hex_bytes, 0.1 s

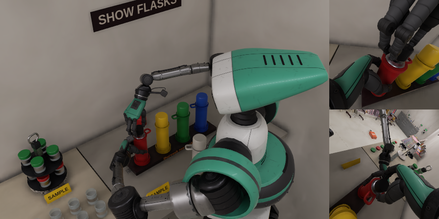R -145 902 1070, 0 100 0, -54 0 -84, 54, tips 15 12 125, 24 81 126, 7 81 126, -10 40 66, -21 39 60. L -146 1011 1070, 65 57 50, 61 0 -79, 52, tips 15 -13 124, 23 -80 126, 7 -81 126, -10 -43 56, -22 -42 51. Base. Camera 1116, -2 60 80, 100 3 0

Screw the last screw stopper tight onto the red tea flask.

80280380780C80456B7098008008008008008008008008008008008008008008008008008008008008009CA800800800800800800800800800800800800800800800800800800
